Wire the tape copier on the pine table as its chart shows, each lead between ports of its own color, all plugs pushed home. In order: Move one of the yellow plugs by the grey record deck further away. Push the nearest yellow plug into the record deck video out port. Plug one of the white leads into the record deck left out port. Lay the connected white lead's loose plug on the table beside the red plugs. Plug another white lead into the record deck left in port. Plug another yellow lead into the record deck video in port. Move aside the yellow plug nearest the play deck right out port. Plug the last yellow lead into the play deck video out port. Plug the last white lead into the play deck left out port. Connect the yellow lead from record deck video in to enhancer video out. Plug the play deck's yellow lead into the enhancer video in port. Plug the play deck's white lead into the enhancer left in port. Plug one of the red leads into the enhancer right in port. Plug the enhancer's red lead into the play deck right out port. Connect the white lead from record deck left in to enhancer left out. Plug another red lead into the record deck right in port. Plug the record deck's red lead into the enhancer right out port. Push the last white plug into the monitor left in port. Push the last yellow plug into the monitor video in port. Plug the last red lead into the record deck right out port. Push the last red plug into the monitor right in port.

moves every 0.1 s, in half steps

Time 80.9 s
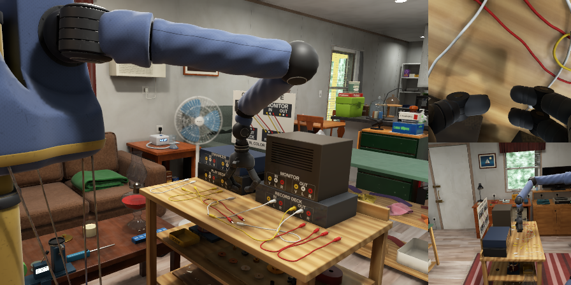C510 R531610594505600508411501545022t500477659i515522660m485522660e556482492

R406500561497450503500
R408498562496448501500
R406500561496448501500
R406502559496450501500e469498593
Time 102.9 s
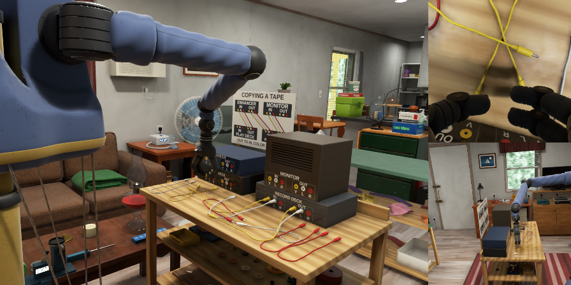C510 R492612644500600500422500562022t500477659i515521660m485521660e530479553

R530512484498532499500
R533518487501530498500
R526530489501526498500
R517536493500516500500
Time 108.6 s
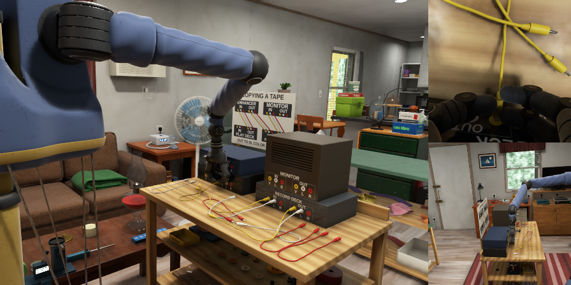C510 R508619646506600504433501574003t500485659i515510660m485511661e532483550

R492504498503502497500t500499500i500501500m500501500
R489508495504504495500t500498500i500502500m500502500
R488512492504504495500t500496500i500504500m500504500
R490514493504504495500t500495500i500505500m500504500
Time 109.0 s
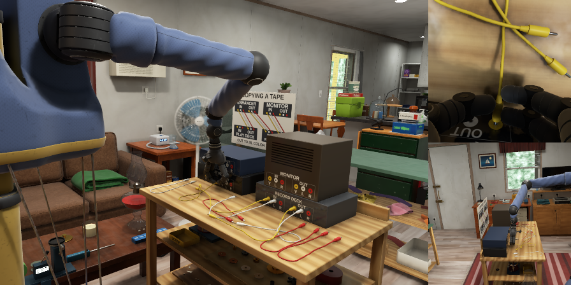C510 R507620646508599506435501576007t500483660i515512660m485513661e532484550

R494510494i500505500m500506499
Rt500499499i500504500m500504499
Rt500501499m500501499
Rt500507499i500495500m500495500
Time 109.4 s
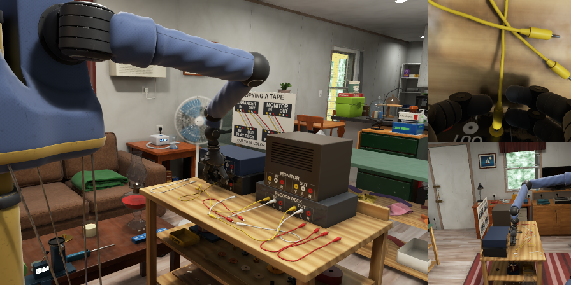C510 R506621645510599507436501576015t500480659i515517660m485518660e532485549

Ri500495500
Rt500505500i500495500m500495500
Rt500499500i500495500m500500499
Ri500495500m500500499
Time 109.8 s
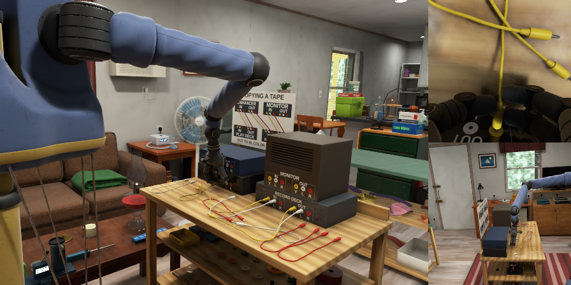C510 R506621645510599507436501576006t500485659i515512660m485514661e532485549

Ri500494499
Ri500494500
Ri500494500
Rt500504498i500498498m500498499
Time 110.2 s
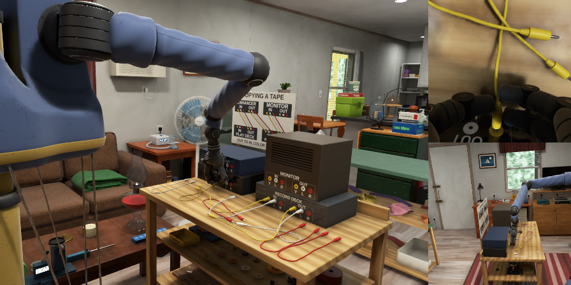C510 R506621645510599507436501576005t500483659i515506661m485514660e532485549

Rt500509496i500495496m500494498
Rt500513493i500492494m500490496
R497500501t500514492i500490493m500490495
Rt500511494i500491495
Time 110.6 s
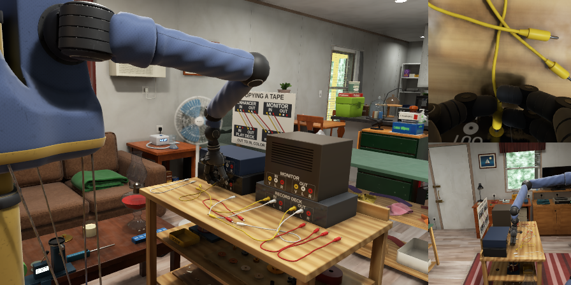C510 R506621645510599507436501576000t500486658i515505659m485513659e532485549

Rt500509495i500493496m500492496
R499500502t500510495m500491496
R505498506t500512493i500491495m500490495
R512496510
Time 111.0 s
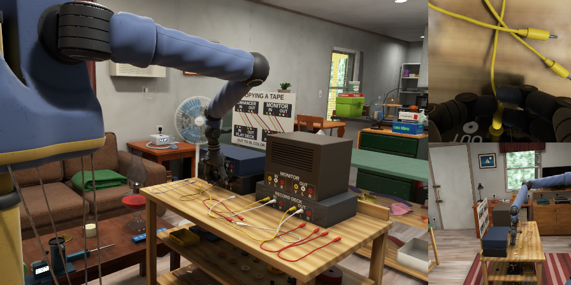C510 R506621645510599507436501576000t500487658i515504659m485513660e532485549

R515496513m500489495
R517498514
R513500512
hold
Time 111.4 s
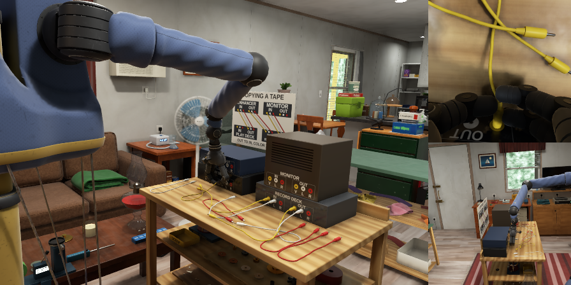C510 R508621646510599507435501576000t500487657i515504659m485513660e532485550

hold
R503498505
R496498499
R494498498t500507495i500498497m500494496e499490502
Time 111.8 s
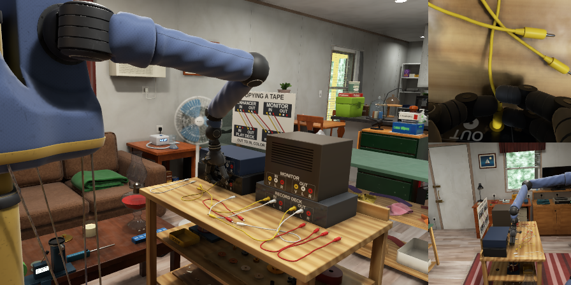C510 R508621646510599508436501577000t500487657i515504659m485513660e532485549

Rt500498500i500509500m500502499
Rt500491502i500516501m500508500
Rt500490502i500515501m500508500
Rt500492501m500507501
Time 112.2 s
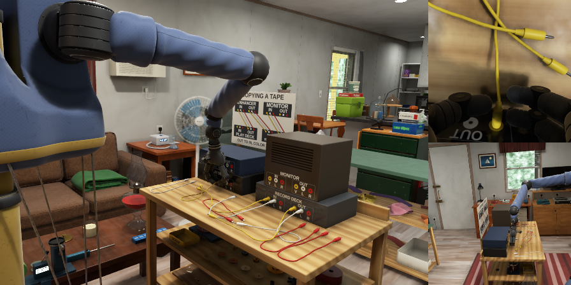C510 R507620646510599507436501576019t500478659i515520660m485520660e532484550

Rt500497500m500503501
Rt500500499i500501500m500501500
hold
Rt500501500
R495498496
R488484492
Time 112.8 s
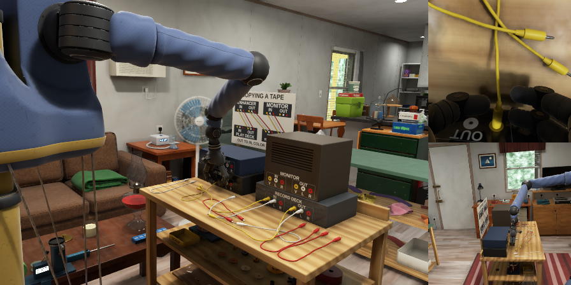C510 R507620646510599507435501576022t500477659i515522660m485522660e532484549

R478468491
R459456504499498502500
R445456523501496504500
R432470544500490508500e473486540
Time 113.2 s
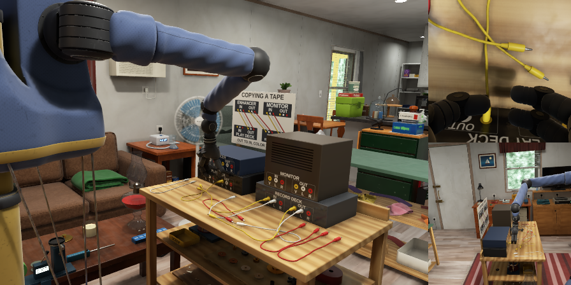C510 R500612647508599508434499575022t500477659i515522660m485522660e532480550

R423488558498486512500e461498553
R422500564498486514500e456508555
R424506562498486514500
R433522555498488512500
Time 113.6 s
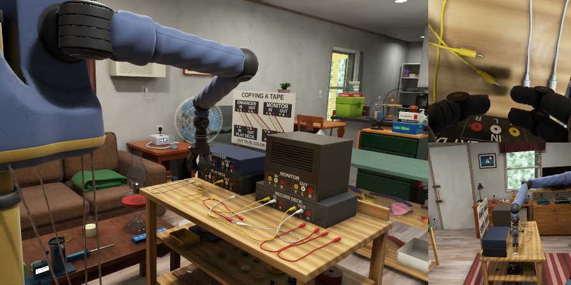C510 R483611660498600506427494568022t500477659i515522660m485522660e523481562

R444536546500490508500
R461542530501494504500
R478536516501496503500
R492520506
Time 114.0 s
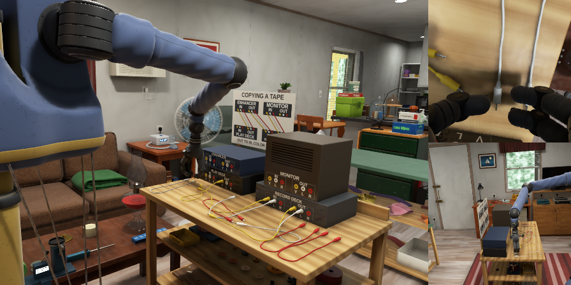C510 R475619667493600505424491564022t500477659i515522660m485522660e515488569

hold
hold
R496502499
R497506497500502500500
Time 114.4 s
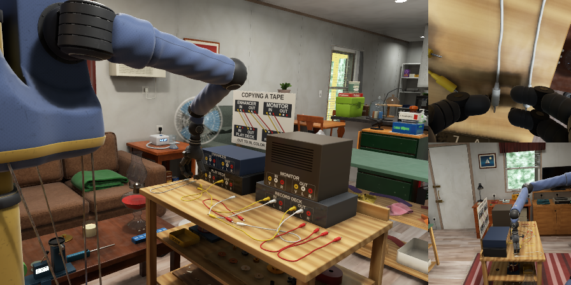C510 R475620667493600506424491564022t500477659i515522660m485522660e515489569

R497510497500504500500
R497512495
R497512495502502501500
R497510495502504501500
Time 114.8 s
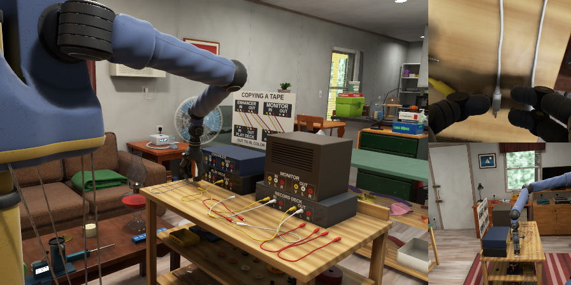C510 R474622666493600506425490566022t500477659i515522660m485522660e516491568

R497510497
R498512499
R498512499
R498512499
